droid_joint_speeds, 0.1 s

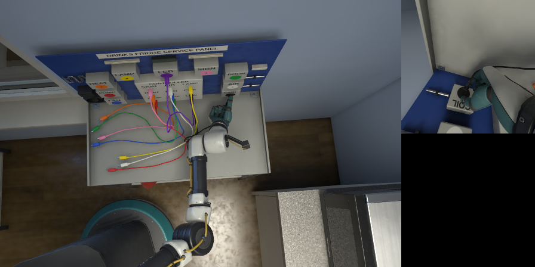R joints 5 48 68 32 -33 -149, 473 -703 89, 82 -56 -8, 0 15 -99, 11, tips 15 28 125, 15 65 125, 6 44 74, -10 41 65, -22 39 59. Torso joints 440. Base. Camera 185 -498 1270, 17 -5 -98, -30 -95 0

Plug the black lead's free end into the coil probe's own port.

[-0.14, 0.02, -0.09, 0.23, 0.50, -0.24, 0.89, 0.000, 0.000, 0.000, 0.000, 0.000, 0.000, 0.000, 0.000, 0.000, 0.000, -0.010, 0.010, 0.000, 0.000, 0.000, 0.000, -0.002, 0.001, -0.01]
